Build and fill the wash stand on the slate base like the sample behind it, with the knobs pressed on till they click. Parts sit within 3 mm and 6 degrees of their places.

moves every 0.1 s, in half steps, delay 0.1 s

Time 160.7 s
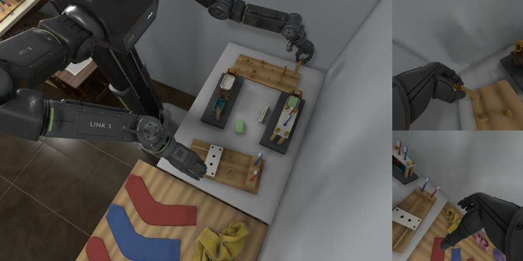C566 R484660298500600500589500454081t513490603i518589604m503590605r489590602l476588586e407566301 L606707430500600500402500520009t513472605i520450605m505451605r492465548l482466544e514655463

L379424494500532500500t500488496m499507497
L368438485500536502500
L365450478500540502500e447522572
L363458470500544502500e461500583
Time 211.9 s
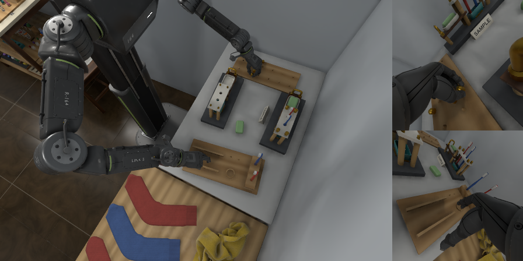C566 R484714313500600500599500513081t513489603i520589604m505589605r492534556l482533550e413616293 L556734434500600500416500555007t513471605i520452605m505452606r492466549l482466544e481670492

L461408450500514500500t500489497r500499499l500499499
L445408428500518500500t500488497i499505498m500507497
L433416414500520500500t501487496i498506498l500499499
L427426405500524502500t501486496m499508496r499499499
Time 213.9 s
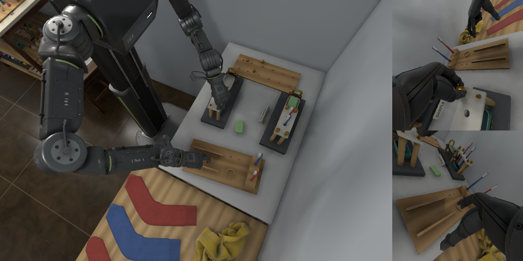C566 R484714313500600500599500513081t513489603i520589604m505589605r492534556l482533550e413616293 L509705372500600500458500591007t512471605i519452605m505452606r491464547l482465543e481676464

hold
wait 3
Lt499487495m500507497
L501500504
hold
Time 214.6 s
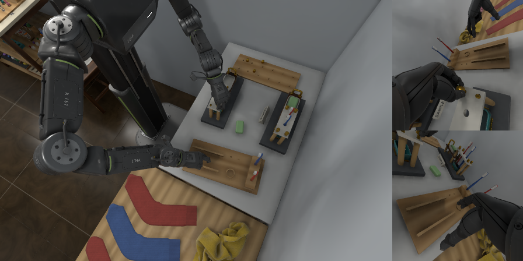C566 R484714313500600500599500513081t513489603i520589604m505589605r492534556l482533550e413616293 L509705372500600500457500591007t512471605i519452605m505452606r491464547l482465543e480676464

hold
hold
hold
L501498504500502498500
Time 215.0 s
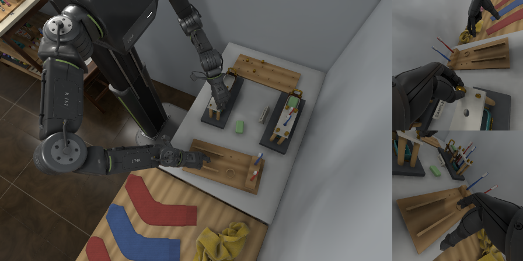C566 R484714313500600500599500513081t513489603i520589604m505589605r492534556l482533550e413616293 L509705372500600500457500590007t511471604i519452605m505452606r491464547l482465543e481676464

L501500504499502496500
L501502504
L499504504499500496500
L499506504
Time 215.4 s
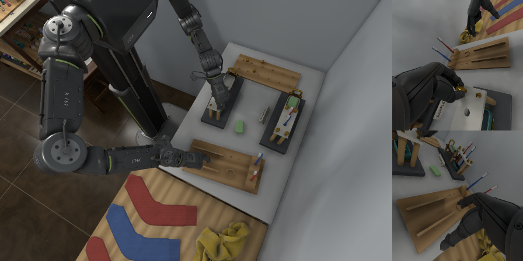C566 R484714313500600500599500513081t513489603i520589604m505589605r492534556l482533550e413616293 L510706372501600500458501591007t511471604i519452605m505452606r491464547l482465543e481676465

L498508502t502487496m500508496
L498508502
L498508502
L500508502
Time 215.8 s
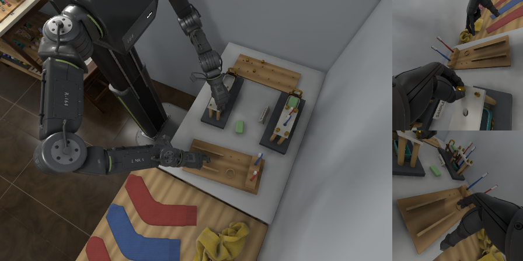C566 R484714313500600500599500513081t513489603i520589604m505589605r492534556l482533550e413616293 L510707372502600500458501591007t512471605i519452605m506452606r491464547l482465543e480676465

L500510502
hold
hold
L498498502
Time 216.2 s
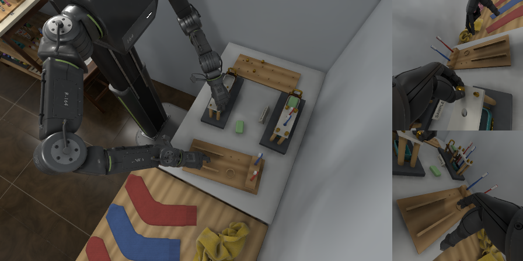C566 R484714313500600500599500513081t513489603i520589604m505589605r492534556l482533550e413616293 L510708372503600499458502591007t512471605i519452605m506452606r491464547l482465543e480676465

hold
hold
L501500504
hold
hold
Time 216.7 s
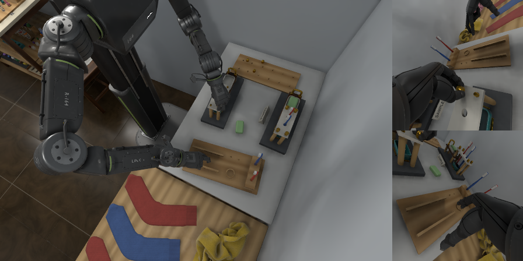C566 R484714313500600500599500513081t513489603i520589604m505589605r492534556l482533550e413616293 L510708372502600500458501591007t512471605i519452605m506452606r491464547l482465543e480676465

Lt501491497i499504498m500505498
Lt500498500i500501500m500501500
Lt500501500i500499500m500499500
Lt500501500i500498500m500499500
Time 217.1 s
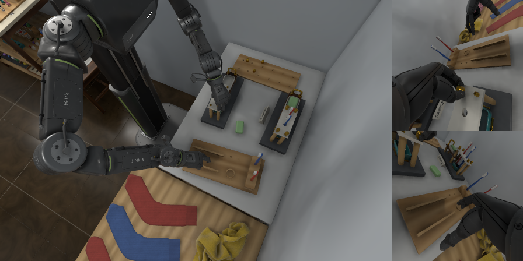C566 R484714313500600500599500513081t513489603i520589604m505589605r492534556l482533550e413616293 L510708372502600499458501591008t512472605i519452605m506452606r491464547l482465543e480676465

Lt500501500i500498500m500498500
Lt500502500i500497500m500497500
Lt500506499i500493500m500492499r500500501l500500501
Lt501507499r500500503l500502504
Lt501504500r500501503l500501503
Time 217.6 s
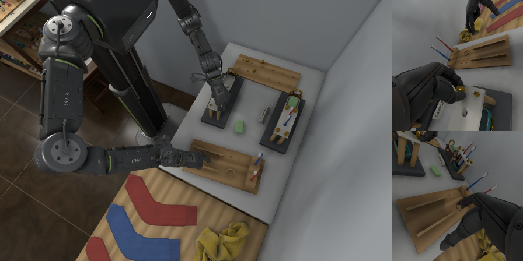C566 R484714313500600500599500513081t513489603i520589604m505589605r492534556l482533550e413616293 L510708372502600500458501591016t512475605i520447605m506447606r491464547l482465543e480676465

Lt501501500r500502505l501502504
Lm499500500r500501503l501501503
L498498502t500499500r500499503
L498494502r500500502
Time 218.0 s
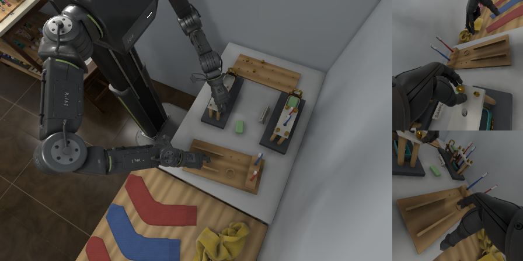C566 R484714313500600500599500513081t513489603i520589604m505589605r492534556l482533550e413616293 L510708372502600500458501591024t513479604i520443605m506442605r491466552l482467548e480676465

L498484502l500500501
L499470504l500500501
L501452504500498500500r500500501
L504444512500494500500
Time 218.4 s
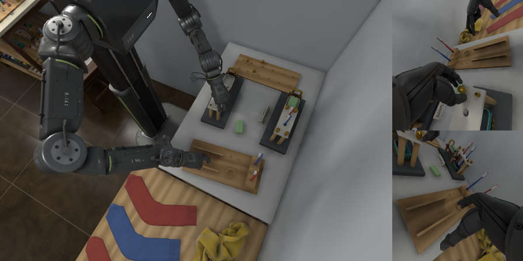C566 R484714313500600500599500513081t513489603i520589604m505589605r492534556l482533550e413616293 L510706372502600500458501591023t513479604i520443605m505443605r491466554l482467549e480676465

L516448526500488500500r500501501
L533464549500480502500t500501500i500499500m500499500
L551486577500472502500
L567504598500466502500
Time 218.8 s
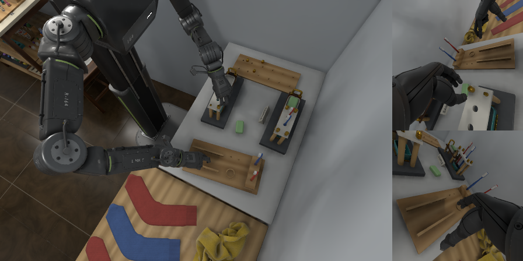C566 R484714313500600500599500513081t513489603i520589604m505589605r492534556l482533550e413616293 L512698375502600500453501588024t513479604i520443605m505442605r491466555l482467550e482676466

L576518613500460500500
L580526616500456500500
L580532616500454500500
L580536616500452500500
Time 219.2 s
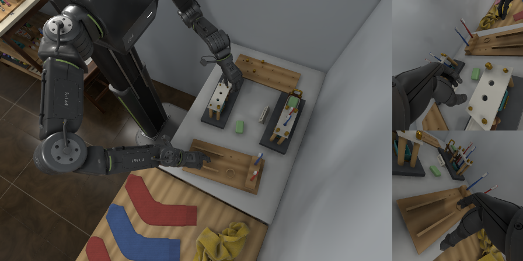C566 R484714313500600500599500513081t513489603i520589604m505589605r492534556l482533550e413616293 L524699392501600500435501576025t512480604i520442605m505442605r491467556l482467550e480675477

L578542617502452500500
L578544615502452500500
L578548615502454500500
L578552613500454500500
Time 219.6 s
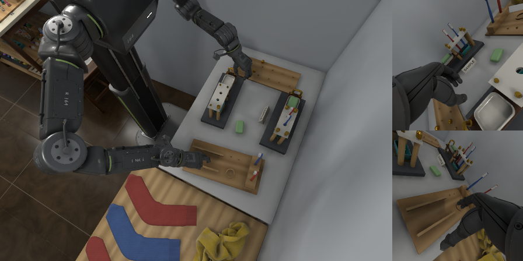C566 R484714313500600500599500513081t513489603i520589604m505589605r492534556l482533550e413616293 L538706411500600500417500555025t512480604i520442605m505442605r491467556l482467550e477673487

L575558611500456500500
L573562608500460500500
L567568600502464500500
L557568586502470500500
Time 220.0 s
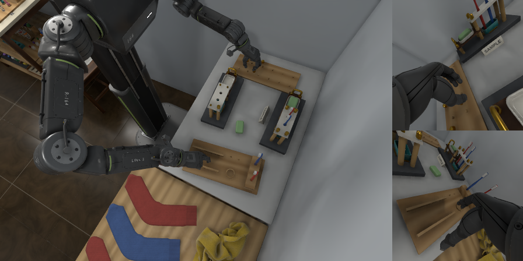C566 R484714313500600500599500513081t513489603i520589604m505589605r492534556l482533550e413616293 L551715430500600500405500532025t512480604i520442605m505442605r491467556l482467550e475672491

L540564560500476500500
L522554537500484500500
L509538517500490498500
L501522508
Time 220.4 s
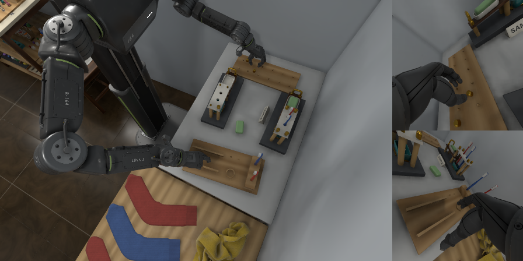C566 R485714313500600500599500513081t513489603i520589604m505589605r492534556l482533550e413616293 L559726442499600500402499518025t512480604i520442605m505442605r491467556l482467550e476672490

hold
L498504502
hold
hold
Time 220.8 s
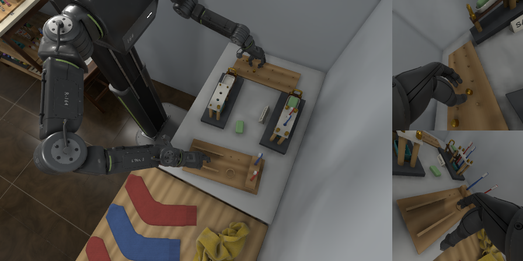C566 R484714313500600500599500513081t513489603i520589604m505589605r492534556l482533550e413616293 L560729443500600500401500516025t512480604i520442605m505442605r491467556l482467550e475673489

hold
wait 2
L498498498
hold
hold
